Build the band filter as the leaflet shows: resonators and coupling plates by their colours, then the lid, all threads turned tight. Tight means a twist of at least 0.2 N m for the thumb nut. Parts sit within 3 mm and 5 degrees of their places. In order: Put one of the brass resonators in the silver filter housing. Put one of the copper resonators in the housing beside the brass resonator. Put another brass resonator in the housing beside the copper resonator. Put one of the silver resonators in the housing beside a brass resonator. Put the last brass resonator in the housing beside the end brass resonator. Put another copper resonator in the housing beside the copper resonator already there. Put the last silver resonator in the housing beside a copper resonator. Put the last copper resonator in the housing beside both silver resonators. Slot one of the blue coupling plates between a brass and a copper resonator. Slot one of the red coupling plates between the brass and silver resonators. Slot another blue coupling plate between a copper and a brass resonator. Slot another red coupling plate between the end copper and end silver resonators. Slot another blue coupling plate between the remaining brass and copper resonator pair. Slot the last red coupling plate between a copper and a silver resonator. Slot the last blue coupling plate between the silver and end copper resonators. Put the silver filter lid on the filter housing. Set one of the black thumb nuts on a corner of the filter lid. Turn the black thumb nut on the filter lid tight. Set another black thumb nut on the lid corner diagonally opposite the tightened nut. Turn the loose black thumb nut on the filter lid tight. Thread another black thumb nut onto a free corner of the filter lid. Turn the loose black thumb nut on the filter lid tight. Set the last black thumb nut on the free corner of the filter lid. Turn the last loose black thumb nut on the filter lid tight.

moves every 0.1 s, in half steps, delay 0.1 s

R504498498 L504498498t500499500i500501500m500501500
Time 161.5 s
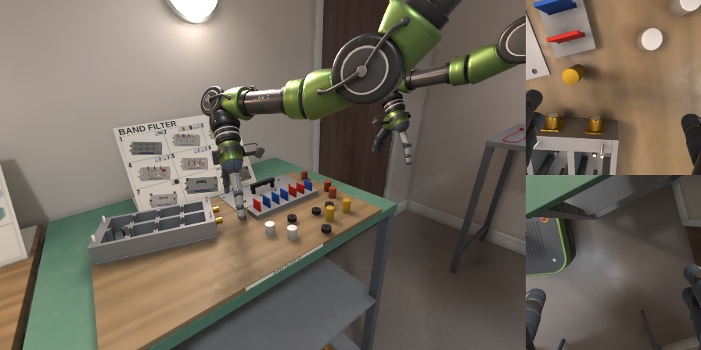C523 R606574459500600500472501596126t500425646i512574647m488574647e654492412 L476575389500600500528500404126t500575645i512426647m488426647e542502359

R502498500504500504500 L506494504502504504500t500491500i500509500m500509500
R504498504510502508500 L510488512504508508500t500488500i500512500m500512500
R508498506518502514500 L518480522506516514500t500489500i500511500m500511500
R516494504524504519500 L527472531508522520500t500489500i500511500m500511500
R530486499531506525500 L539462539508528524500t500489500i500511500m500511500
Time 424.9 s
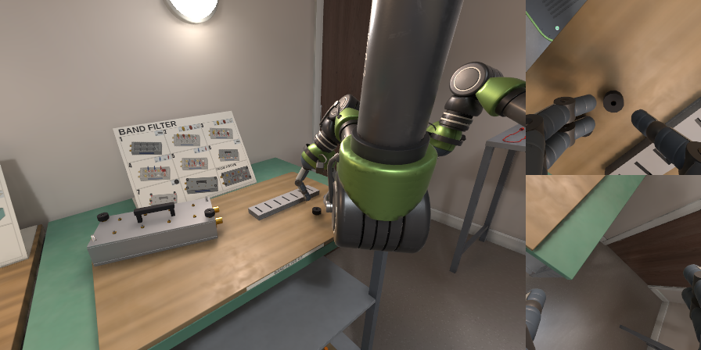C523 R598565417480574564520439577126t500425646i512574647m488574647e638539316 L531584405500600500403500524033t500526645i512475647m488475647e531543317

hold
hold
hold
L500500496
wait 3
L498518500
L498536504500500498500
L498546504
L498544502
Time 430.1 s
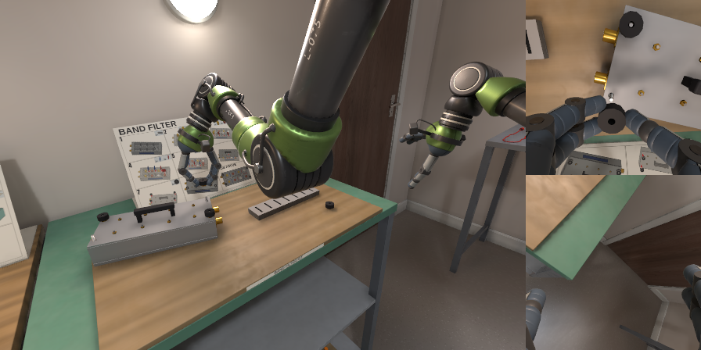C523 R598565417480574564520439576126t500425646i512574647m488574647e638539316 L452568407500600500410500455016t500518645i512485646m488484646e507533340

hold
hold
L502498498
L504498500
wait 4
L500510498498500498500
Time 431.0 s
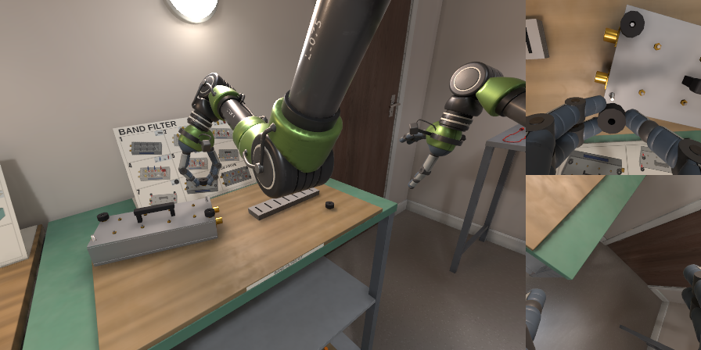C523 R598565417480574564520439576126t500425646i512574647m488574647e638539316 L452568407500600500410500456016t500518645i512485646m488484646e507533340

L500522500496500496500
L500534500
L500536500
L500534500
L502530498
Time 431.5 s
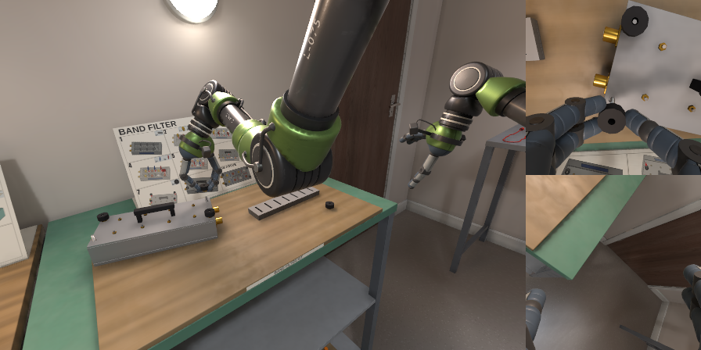C523 R598565417480574564520439576126t500425646i512574647m488574647e638539316 L452572407501600498410501456016t500518645i512485646m488484646e506533341

L502526498
L502522498
L502514498
hold
hold
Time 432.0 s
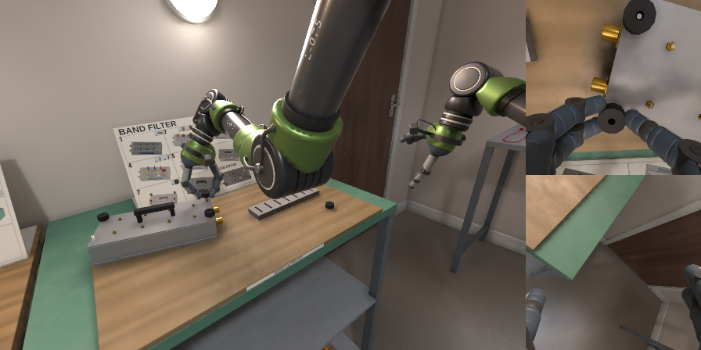C523 R598565417480574564520439576126t500425646i512574647m488574647e638539316 L452578407502600498410501456016t500518645i512485646m488484646e507533340

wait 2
Lt500497499i500503499m500503499
Lt500499500i500501500m500501500
Lt500502500i500498500m500498500
Lt500503500i500497500m500497500
Li500497500m500497500
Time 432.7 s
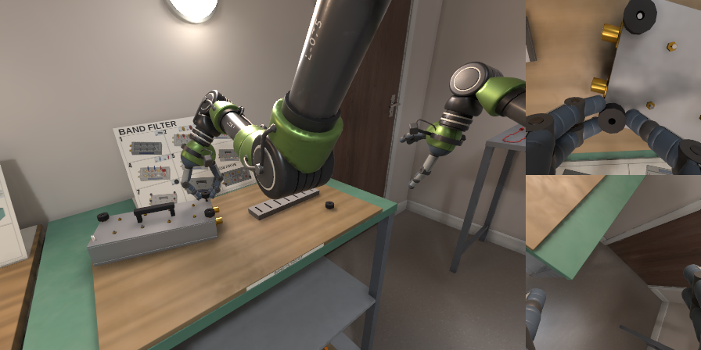C523 R598565417480574564520439576126t500425646i512574647m488574647e638539316 L452578407502600498410501456018t500519645i512484647m488484646e507533340

hold
Li500497500m500498500
Lm500498500
L512502490500502502500i500498500
L534508477502502504500t500501501
L532510493m500499500
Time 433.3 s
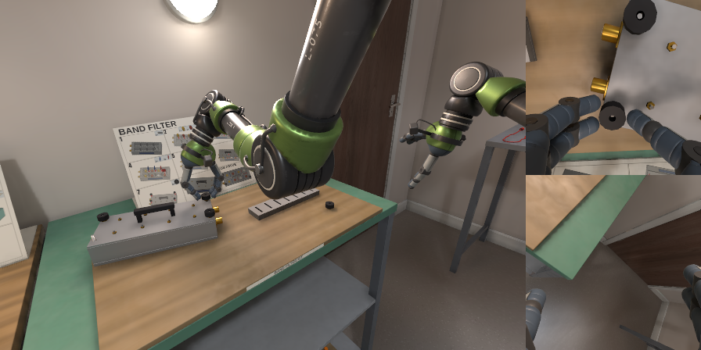C523 R598565417480574564520439576126t500425646i512574647m488574647e638539316 L452578407501600498410501456025t500522645i512480647m488480646e507534340

L505506542
L467502561
L439500545
L450500491t500494498
L487498430502500500500t500497499
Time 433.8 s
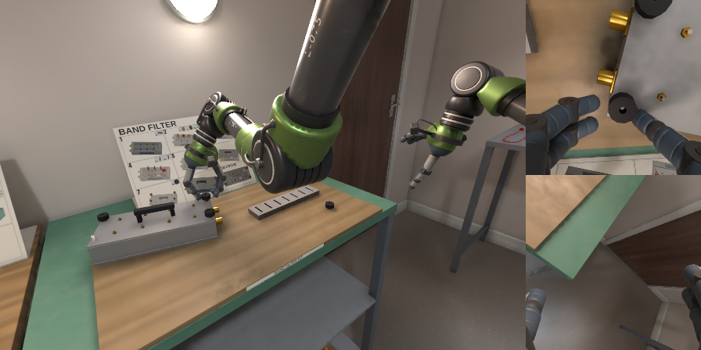C523 R598565416480574564520439576126t500425646i512574647m488574647e638539316 L451579412500600499410499456029t500525646i512479647m488479647e506531344

L532496415t500499500
L563498441
L554498499i500507498
L513498564i500502499m500505499
L470500581m500502500
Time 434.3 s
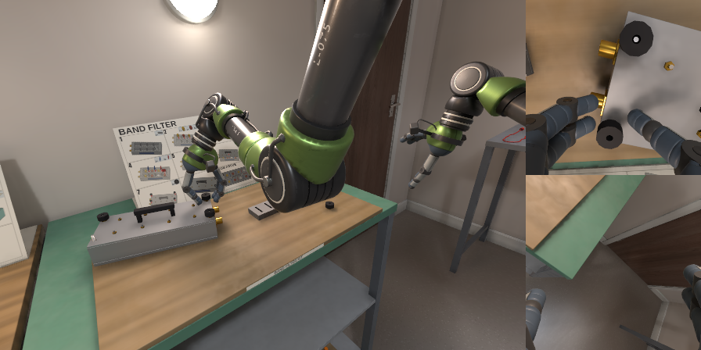C523 R598565416480574565520438576126t500425646i512574647m488574647e638539315 L455579403500600500410500456028t500522646i512478647m488477647e510536335

L439500551
L450500493
L489498430t500498499
L532496415
L565498439i500506499
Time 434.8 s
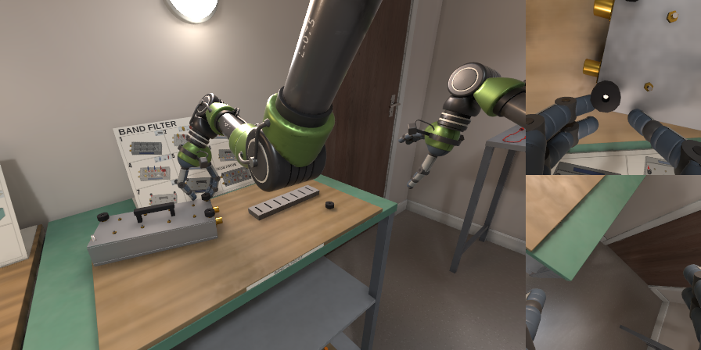C523 R598566417480574564519439577126t500425646i512574647m488574647e638539316 L448580411500600500410500456028t500523646i512476647m488479647e505532342

L554498499t500501500i500507499
L513500564i500502500
L470500581
L437500551
L450500493t500495499
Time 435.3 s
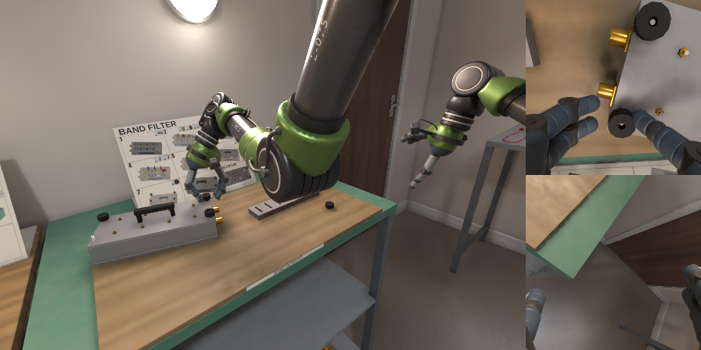C523 R598565416480574565519438576126t500425646i512574647m488574647e638539316 L454579409499600500410499456031t500527646i512479647m488478647e508533341

L489498428
L534496413t500499500
L565498439
L554498499i500507498
L513498564i500502499
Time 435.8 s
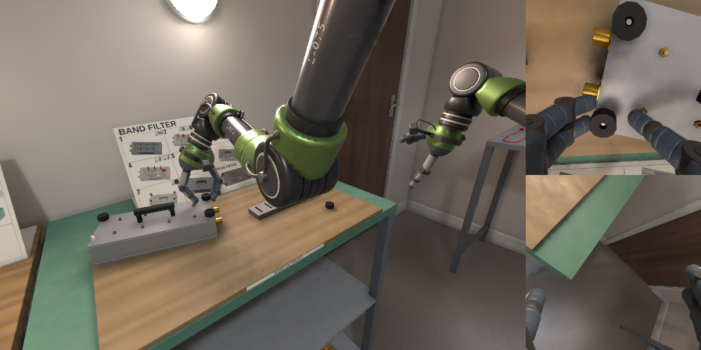C523 R598565417480574564520439577126t500425646i512574647m488574647e638539315 L451579405500600500410500456031t500523645i512476647m488474648e509536336

L470500581
L437500551
L450500493t500495499
L489498428
L534496413t500499500i500500501
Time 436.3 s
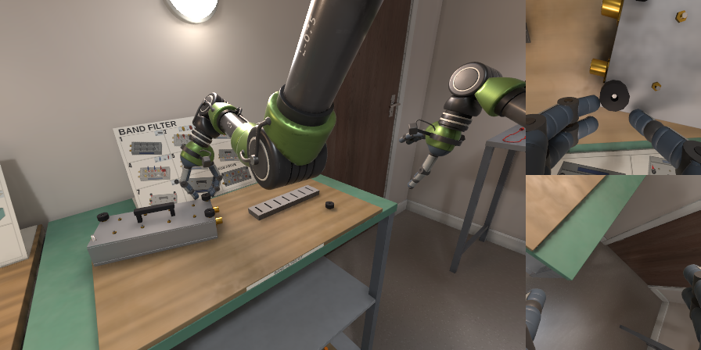C523 R598566417480574564519439577126t500425646i512574647m488574647e638539316 L448580412500600499410500456027t500523646i512479646m488479647e505531344

L565498439
L554498499i500507499m500503499
L513500564i500502499
L470500581
L439500551
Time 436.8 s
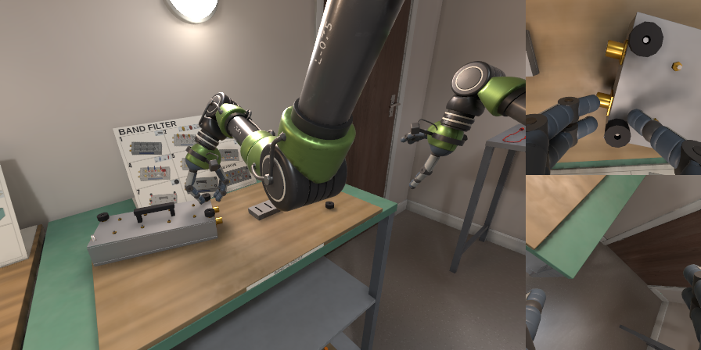C523 R598565416480574565520438576126t500425646i512574647m488574647e638539316 L456579404500600500410500456027t500522646i512479647m488478647e509535337

L450500493i500499500
L489498430
L520496422
L529498463i500506499
L520498506i500508499
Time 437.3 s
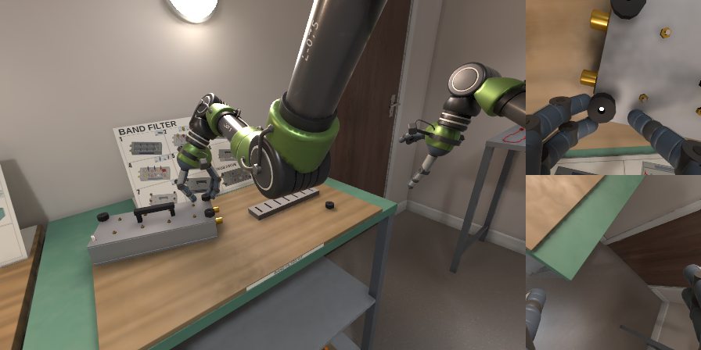C523 R598566417480574564520439577126t500425646i512574647m488574647e638539316 L449579407500600500410500456031t500522646i512472647m488476647e507534338

L508500522i500503500m500507499
Li500501500m500505499
Lm500502500
Li500499500
Lm500499500
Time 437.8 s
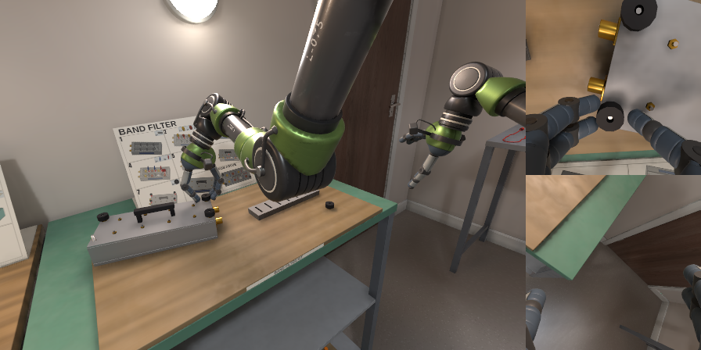C523 R598565417480574564519439577126t500425646i512574647m488574647e638539316 L452579407500600500410500456026t500522646i512479647m488479647e507534339

hold
hold
hold
L524498486
L542498481
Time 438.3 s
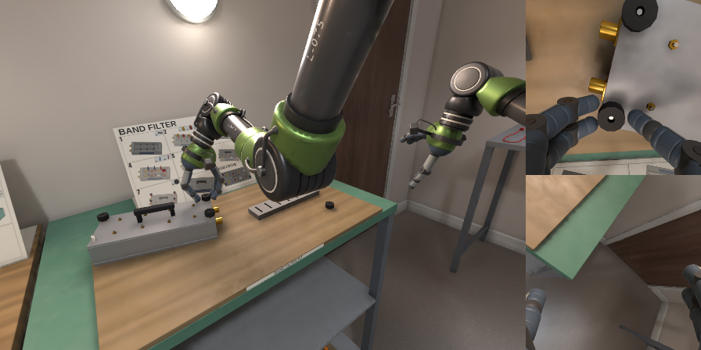C523 R598565417480574564520439576126t500425646i512574647m488574647e638539316 L452579407500600500410500456027t500522646i512478647m488478647e507534339

L524498515
L489498556
L453496555
L440498523
L467498459t500495499
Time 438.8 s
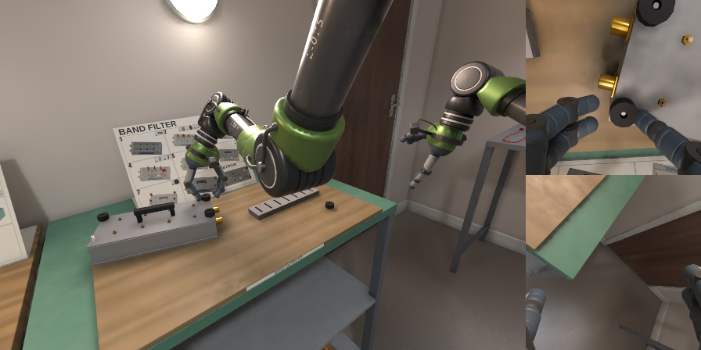C523 R598565416480574565519438576126t500425646i512574647m488574647e638539316 L453579411500600500410500456031t500526646i512478647m488478647e507532343

L510498416t500499500
L548496427
L563498467i500507499
L535498533m500505499
L492500580
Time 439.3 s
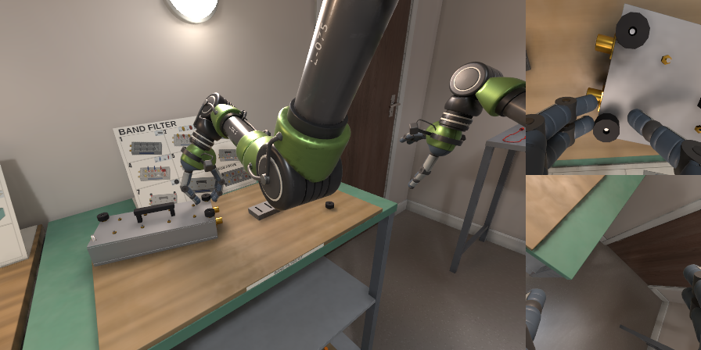C523 R598565417480574564520439576126t500425646i512574647m488574647e638539315 L454579403500600500410500456029t500522646i512477647m488476647e509536335

L451500571
L439500529
L467500459t500496499
L510496414t500499499
L550496423
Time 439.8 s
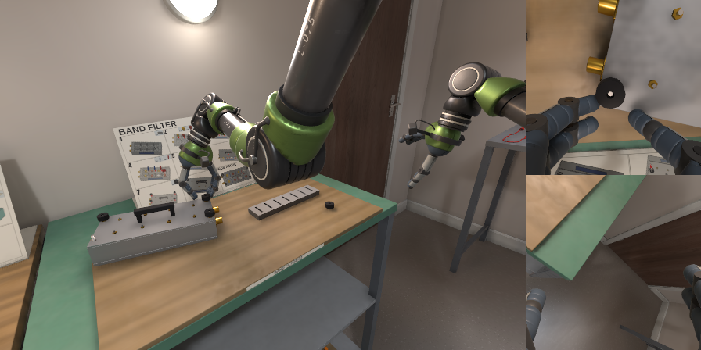C523 R598566417480574564519439577126t500425646i512574647m488574647e638539316 L449580412500600499410500456027t500523646i512479647m488479647e505531343

L565498467i500508498
L537500533
L492500580i500501499
L451500569
L439498529
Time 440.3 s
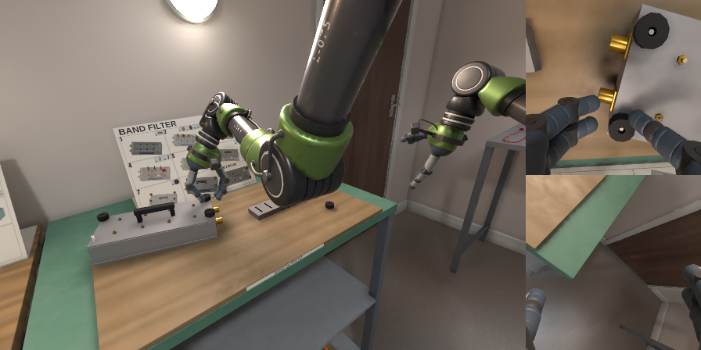C523 R598565416480574565520438576126t500425646i512574647m488574647e638539316 L456579406500600500410500456027t500523645i512479646m488478647e509534339

L467498459t500496500i500499501
L510496414t500499500
L548496423i500501500
L561498465i500508498
L531500531i500504499
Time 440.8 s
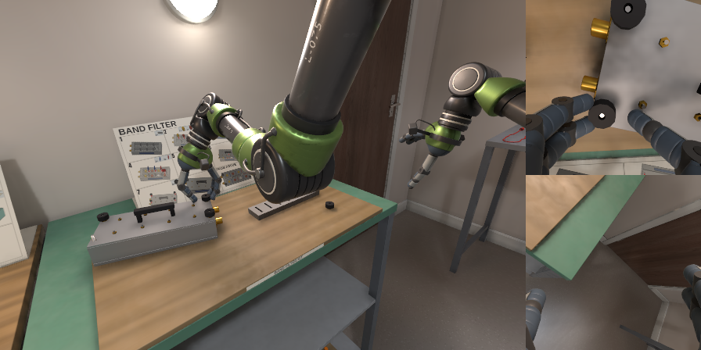C523 R598565417480574564520439577126t500425646i512574647m488574647e638539315 L451579405500600500410500456031t500522645i512475647m488474648e508535337

L490500580i500501500
L455500571
L447500529
L475500461
L514496416
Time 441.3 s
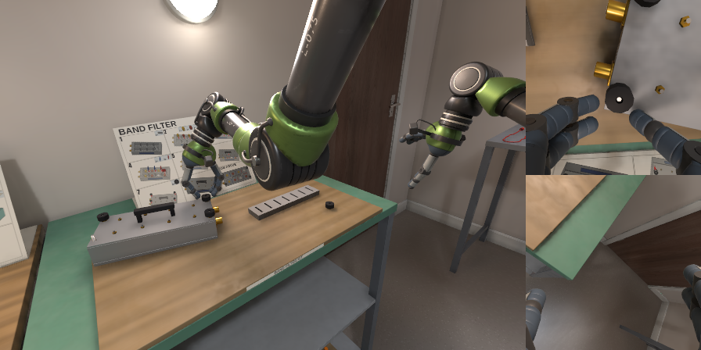C523 R598566417480574564519439577126t500425646i512574647m488574647e638539316 L450579413500600499410500456028t500523646i512478647m488479647e505531344

L548496423
L557496465i500506499
L529500531i500503499
L488500580
L453500571
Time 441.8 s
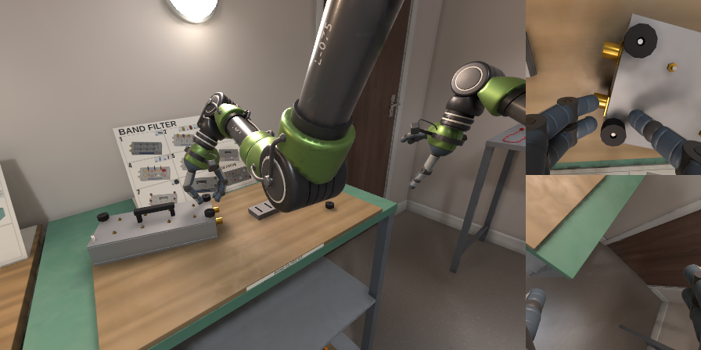C523 R598565416480574565520438576126t500425646i512574647m488574647e638539316 L455579404500600500410500456028t500523645i512478647m488478647e510536336

L445498531
L475500463
L516496416
L548496423i500501500
L557496463i500506499
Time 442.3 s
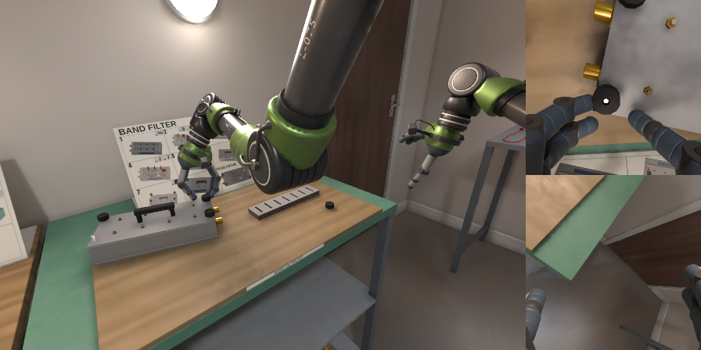C523 R598566417480574564519439577126t500425646i512574647m488574647e638539316 L449579409500600500410500456030t500523645i512473648m488479647e506533340

L531500527
L492500576
L475504555
L478504510
L492504476t500496499
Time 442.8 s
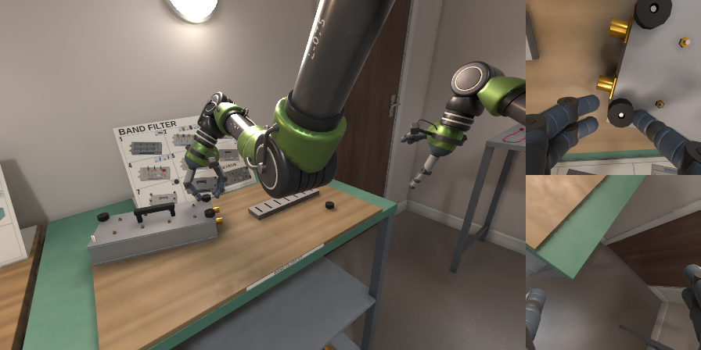C523 R598565416480574564519439576126t500425646i512574647m488574647e638539316 L453579410500600500410500456030t500526646i512478647m488479647e507533342

hold
hold
hold
hold
hold
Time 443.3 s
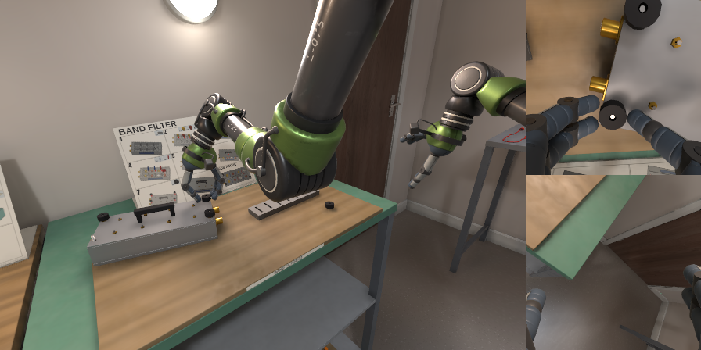C523 R598565416480574564520439576126t500425646i512574647m488574647e638539315 L452580407500600500410500456027t500522645i512478647m488479647e507534339

hold
hold
L502498494
hold
L502498494
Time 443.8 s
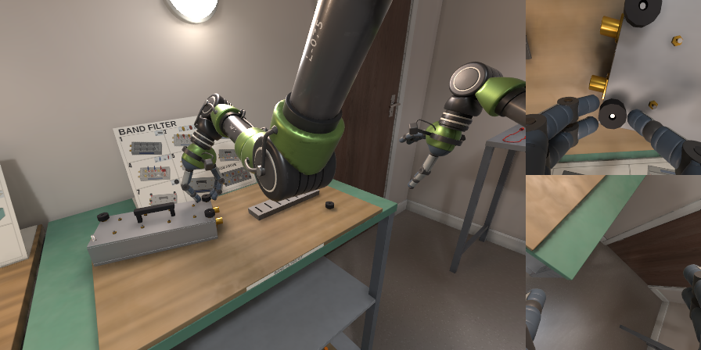C523 R598565417480574564520439577126t500425646i512574647m488574647e638539316 L452580408500600500410500456027t500522645i512478647m488479647e507534339

hold
hold
hold
hold
Lt500497500i500504500m500504500
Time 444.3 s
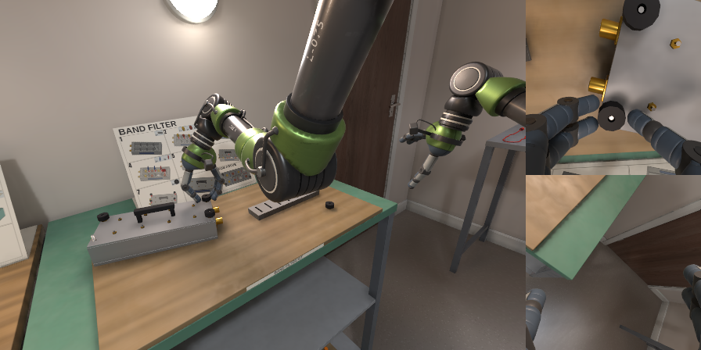C523 R598565417480574564520439577126t500425646i512574647m488574647e638539316 L452580407500600500410500456027t500522645i512478647m488479647e508534339

Lt500496500i500505500m500505500
Li500505500m500505500
Lt500496500i500505500m500505500
Lt500496501i500505500m500501500
Lt500496499i500504499m500504499
Lt500485493i500512495m500513495
Lt500475487i500520491m500521491
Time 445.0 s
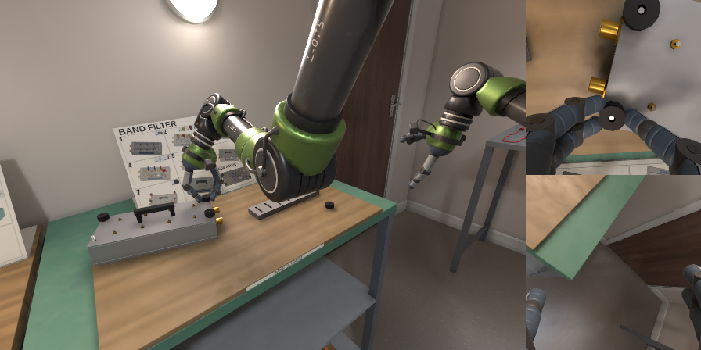C523 R598565417480574564520439576126t500425646i512574647m488574647e638539316 L452580407500600500410500456018t500518646i512484647m488483647e508534339

L500498498502502500500t500477487
L500498500502514500500t500476488i500521491m500521491
L502498500502530500500t500476488
L502496500500542500500t500475487i500523490m500522490
L502496500500548502500t500474486i500524489m500523489
